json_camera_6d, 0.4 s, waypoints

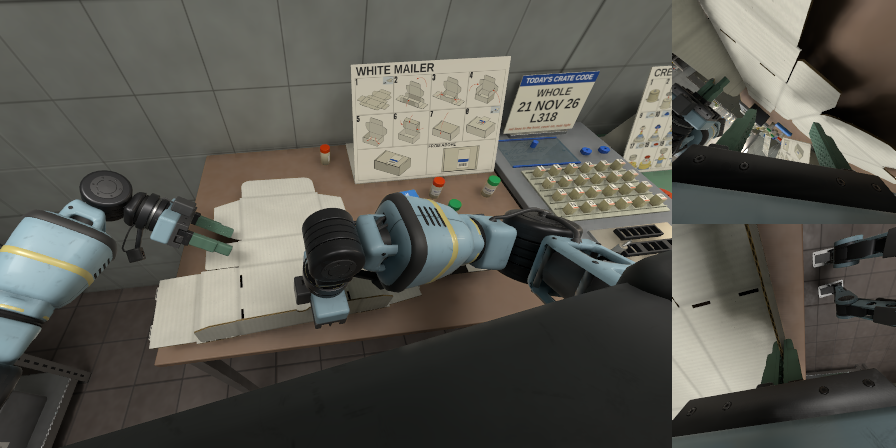R -31 157 508, -13 63 77, 24 77 -59, 3. L -226 33 575, 81 38 43, -30 -37 88, 75. Base. Head -15 52. Camera 1367, 0 -62 -79
{"right": {"position": [-0.031, 0.157, 0.508], "rotation": [0.963, -0.106, 0.247, 0.236, 0.772, -0.590], "gripper": 0.003}, "left": {"position": [-0.226, 0.033, 0.575], "rotation": [-0.499, 0.846, 0.187, -0.295, -0.369, 0.881], "gripper": 0.075}, "base": [0.000, 0.000, 0.000], "head": [-0.262, 0.906]}

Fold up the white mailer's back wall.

{"right": {"position": [-0.026, 0.149, 0.501], "rotation": [0.950, -0.056, 0.307, 0.236, 0.771, -0.591], "gripper": 0.000}, "left": {"position": [-0.271, 0.022, 0.586], "rotation": [-0.322, 0.946, 0.028, -0.319, -0.137, 0.938], "gripper": 0.080}, "base": [0.000, 0.000, 0.000], "head": [-0.261, 0.906]}
